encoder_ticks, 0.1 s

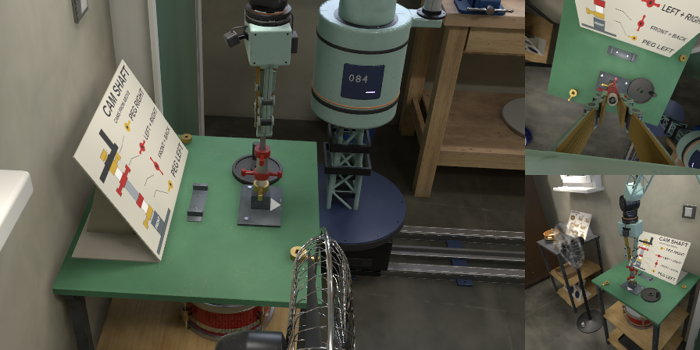R joints 23 35 102 0 43 59, 735 -295 236, 0 0 -100, -99 -15 0, 24. Torso joints 153. Camera 1955 -280 979, -81 -1 -59, -3 100 3
2305,2447,3207,2045,2537,2717,24,153

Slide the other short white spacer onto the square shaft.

2305,2448,3208,2045,2534,2717,0,153
